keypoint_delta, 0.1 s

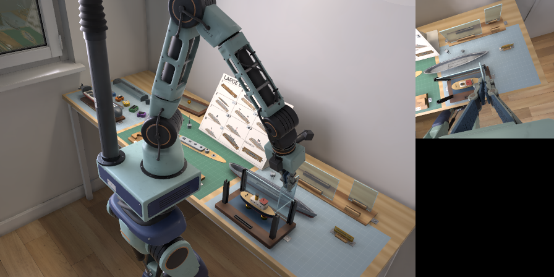R 278 697 827, 28 92 26, 68 0 -73, 2. Base. Camera 936, 2 55 84, 100 -4 0

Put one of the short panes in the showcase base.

R503506503503500496497500503 B500500500
